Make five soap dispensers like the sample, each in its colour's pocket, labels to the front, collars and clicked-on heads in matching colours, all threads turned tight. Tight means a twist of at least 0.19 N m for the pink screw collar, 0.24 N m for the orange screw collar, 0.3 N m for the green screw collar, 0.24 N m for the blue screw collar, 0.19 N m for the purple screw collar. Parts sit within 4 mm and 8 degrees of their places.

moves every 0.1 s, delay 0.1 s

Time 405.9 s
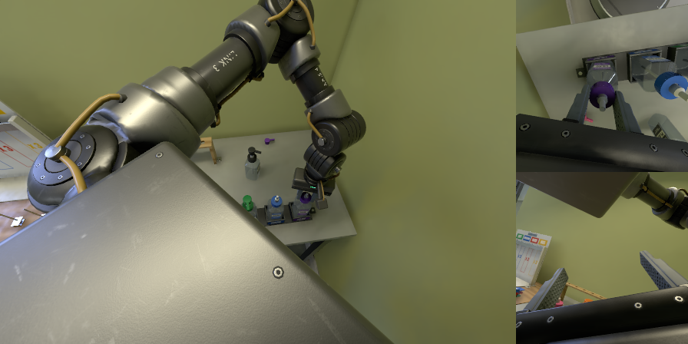C557 R485611281447450568583453530110e532641171 L539647319500600500405500532034e510538356 E543556

hold
hold
L500500499500500500500
L500500499500500500510
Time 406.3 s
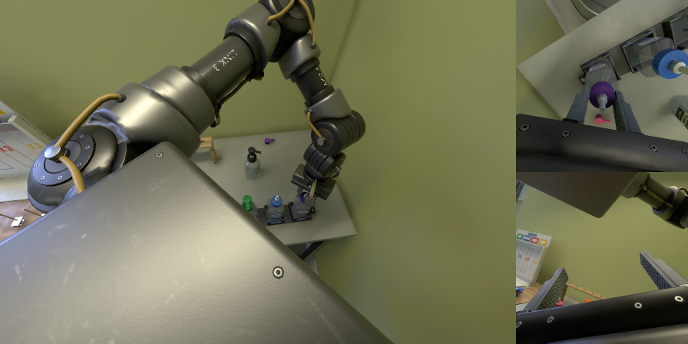C557 R485611281447450568583453530110e532641171 L539647319500600500416500554034e510538356 E543556

L500500499500500500507
hold
hold
L500500500500498500500
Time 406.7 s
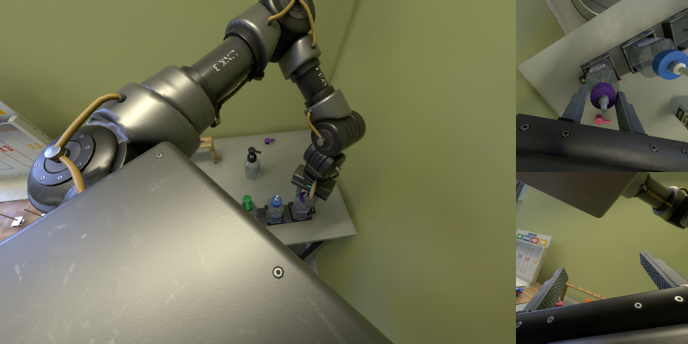C557 R485611281447450568583453530110e532641171 L539647319500600500416500554041e510538356 E543556

L500500500500484500500
L500500500500466500500
L500500500500450500500e497505503
L500500500500441500500
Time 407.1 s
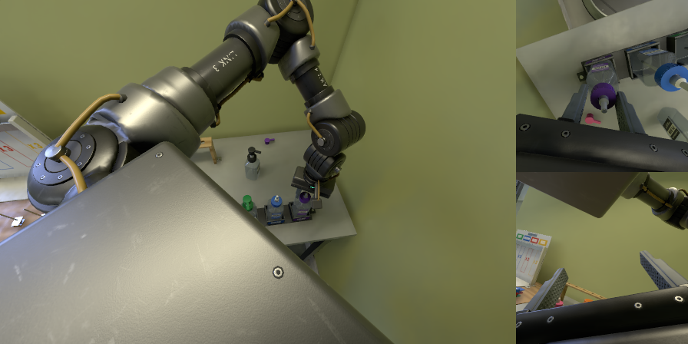C557 R485611281447450568583453530110e532641171 L539647319500600500405500530041e510539356 E543556

L500500500500438500500
L500500500500436500500e497507503
L500500500500436500500
L500500500500435500500
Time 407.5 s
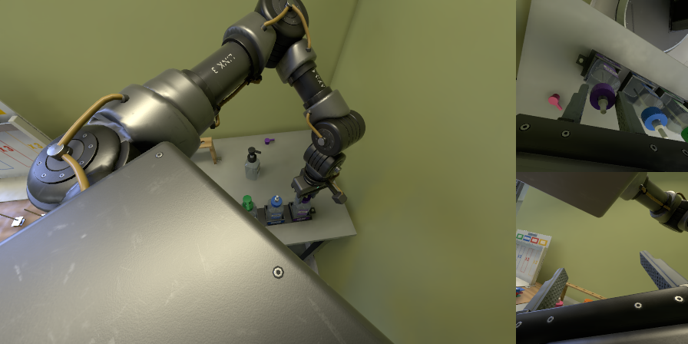C557 R485611281447450568583453529110e532641171 L539648319500600500418500443041e508542358 E543556

L500501500500436500500
L500500500501436500500e498506502
L500500500501435500500
L500500499500436500500
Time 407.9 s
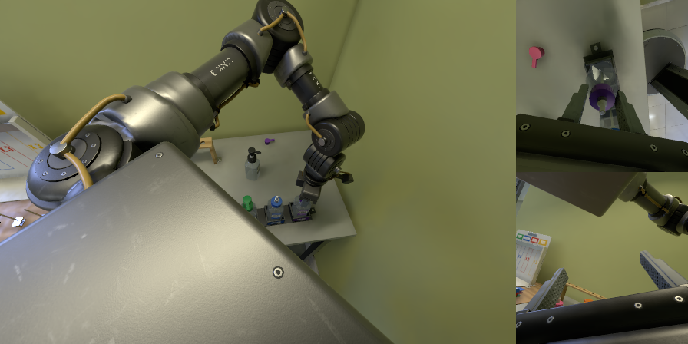C557 R485611281447450568583453530110e532641171 L539647319500600500487500401041e507545359 E543556

L500500499500436500500e497505503
Re500500500 L500500500500436500500
L500500501500436500500
L500501500500436500500
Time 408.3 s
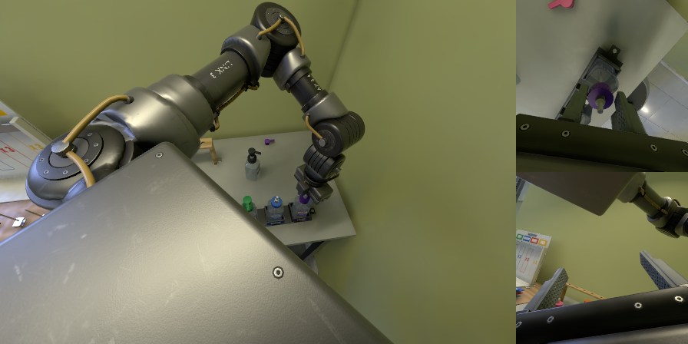C557 R485612281447450568583453529110e532641171 L539648319500600500556500417041e506547359 E543556

Re500500499 L500499500500436500500e498506501
L500500500500436500500
L500500500500435500500
L500500500500435500500
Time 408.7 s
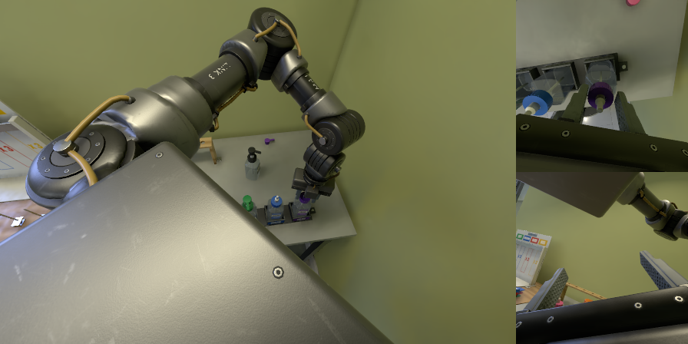C557 R485611281447450568583453530110e532641171 L539647319500600500599500486041e505550360 E543556

L500500500500435501500e500506500
L500500500500435501500
L500500499500435500500e500503500
L500500499500436500500e501495500
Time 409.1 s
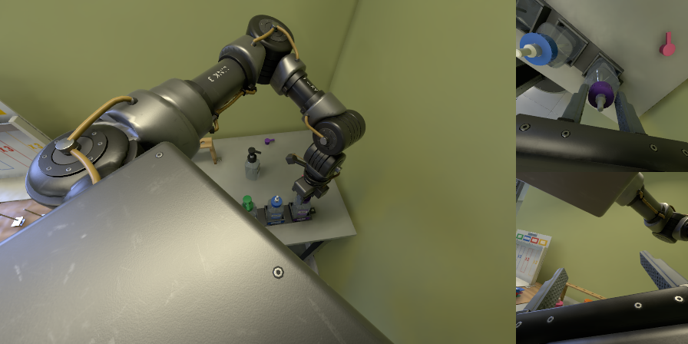C557 R485611281447450568583453530110e532641171 L539647319500600500576500565041e504552361 E543556

L499500500500436500500
Re500499500 L500499500500436500500e501497499
L500500500500445500500
L500500500500457500489
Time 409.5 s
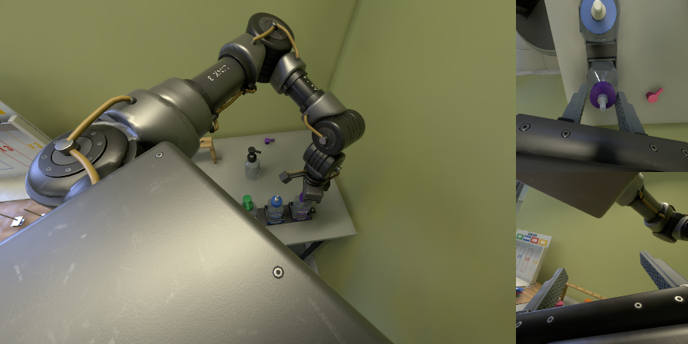C557 R485611281447450568583453530110e532641171 L539647319500600500504500600041e504552361 E543556

L500500500500474500500
hold
hold
L500500500500501500500
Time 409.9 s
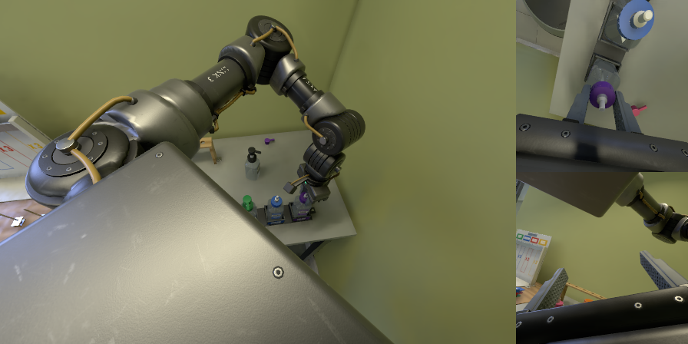C557 R485611281447450568583453530110e532641171 L539647319500600500473500596034e504553361 E543556

L500500500500515500500
L500500500500533500500
L500500500500549500500e503494498
L500500500500557500500
